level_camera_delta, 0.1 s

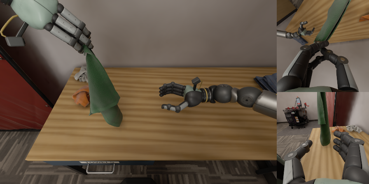R 111 413 324, -99 15 1, 1 -1 100, 59, tips 0 -39 145, 23 38 147, 0 38 147, -23 38 147. L -153 170 333, 55 80 24, -71 30 64, 0, tips 0 2 142, 23 6 142, 0 -15 150, -23 8 141. Base. Head 0 49. Camera 1443, 0 75 66, 100 0 0

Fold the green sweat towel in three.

R500500500500500500501t500499500i500500500m500500500r500500500 L500500500t500485491i500501499m500523490r500500500 B500500500 E500501
